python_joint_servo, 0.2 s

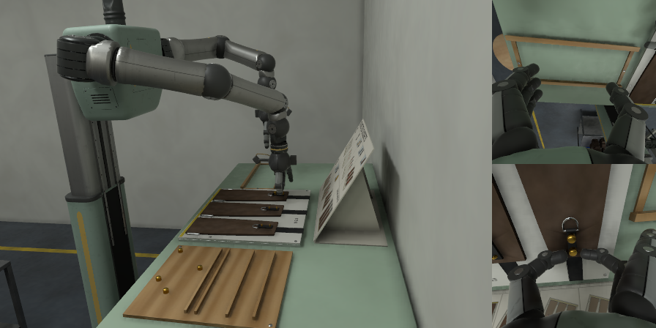R joints 77 -14 -108 49 -69 0 66, 536 114 25, 1 3 -100, 1 100 3, 18, tips 0 -19 129, 23 99 133, 0 17 131, -23 99 132. L joints 102 68 -116 110 -74 0 -140, 456 391 144, 0 -1 -100, -1 -100 1, 105, tips 0 62 145, 23 -60 147, 0 -61 146, -23 -61 146. Torso joints 858. Base. Camera 718 -1165 505, -22 94 -28, 98 21 -6
right.servo_j([1.348, -0.241, -1.890, 0.861, -1.198, 0.009, 1.152])
right.gripper.move(0.018)
right.move_thumb(0.000, -0.019, 0.129)
right.move_index(0.023, 0.099, 0.133)
right.move_middle(0.000, 0.017, 0.131)
right.move_ring(-0.023, 0.099, 0.132)
left.servo_j([1.784, 1.178, -2.032, 1.914, -1.288, -0.004, -2.436])
left.gripper.move(0.105)
left.move_thumb(0.000, 0.062, 0.145)
left.move_index(0.023, -0.060, 0.147)
left.move_middle(0.000, -0.061, 0.146)
left.move_ring(-0.023, -0.061, 0.146)
torso.move(0.858)
base.move(0.000, 0.000, 0.000)

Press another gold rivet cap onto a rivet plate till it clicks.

right.servo_j([1.376, -0.170, -1.852, 0.990, -1.227, -0.023, 1.197])
right.move_index(0.023, 0.103, 0.130)
right.move_ring(-0.023, 0.103, 0.129)
left.servo_j([1.784, 1.177, -2.031, 1.915, -1.288, -0.005, -2.434])
left.gripper.move(0.106)
left.move_thumb(0.000, 0.063, 0.145)
left.move_index(0.023, -0.061, 0.147)
